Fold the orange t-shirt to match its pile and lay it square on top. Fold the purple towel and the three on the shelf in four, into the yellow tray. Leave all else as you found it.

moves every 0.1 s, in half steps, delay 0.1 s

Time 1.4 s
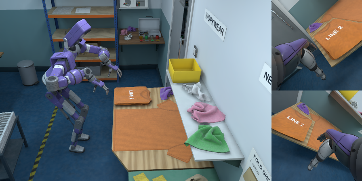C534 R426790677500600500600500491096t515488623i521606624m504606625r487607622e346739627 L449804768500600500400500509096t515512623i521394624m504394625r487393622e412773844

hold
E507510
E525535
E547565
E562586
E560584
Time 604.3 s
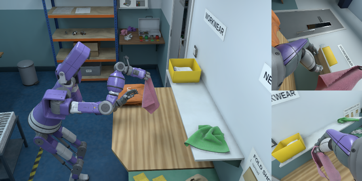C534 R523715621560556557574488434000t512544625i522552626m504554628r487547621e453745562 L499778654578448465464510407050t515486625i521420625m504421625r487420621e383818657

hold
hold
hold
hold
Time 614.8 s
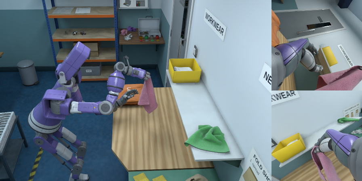C534 R523715621560556557574488434000t512544625i522552626m504554628r487547621e453745562 L499778654578448465464510407050t515486625i521420625m504421625r487420621e383818657

hold
hold
hold
hold
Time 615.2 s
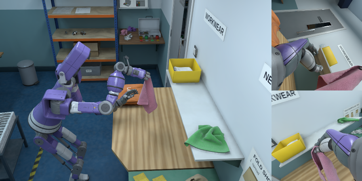C534 R523715621560556557574488434000t512544625i522552626m504554628r487547621e453745562 L499778654578448465464510407050t515486625i521420625m504421625r487420621e383818657

hold
hold
hold
hold
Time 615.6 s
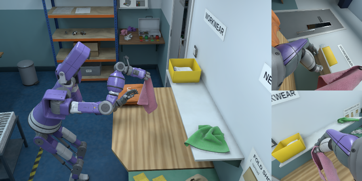C534 R523715621560556557574488434000t512544625i522552626m504554628r487547621e453745562 L499778654578448465464510407050t515486625i521420625m504421625r487420621e383818657

hold
hold
hold
hold
hold
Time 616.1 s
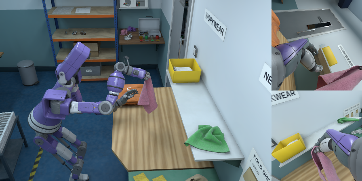C534 R523715621560556557574488434000t512544625i522552626m504554628r487547621e453745562 L499778654578448465464510407050t515486625i521420625m504421625r487420621e383818657

hold
hold
hold
hold
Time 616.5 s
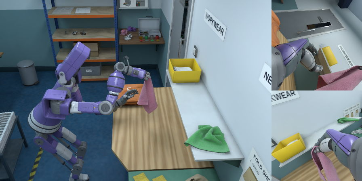C534 R523715621560556557574488434000t512544625i522552626m504554628r487547621e453745562 L499778654578448465464510407050t515486625i521420625m504421625r487420621e383818657

hold
hold
hold
hold
hold
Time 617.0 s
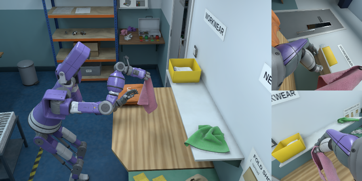C534 R523715621560556557574488434000t512544625i522552626m504554628r487547621e453745562 L499778654578448465464510407050t515486625i521420625m504421625r487420621e383818657

hold
hold
hold
hold
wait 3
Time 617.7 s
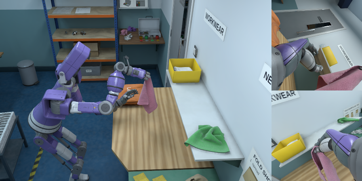C534 R523715621560556557574488434000t512544625i522552626m504554628r487547621e453745562 L499778654578448465464510407050t515486625i521420625m504421625r487420621e383818657

hold
hold
hold
hold
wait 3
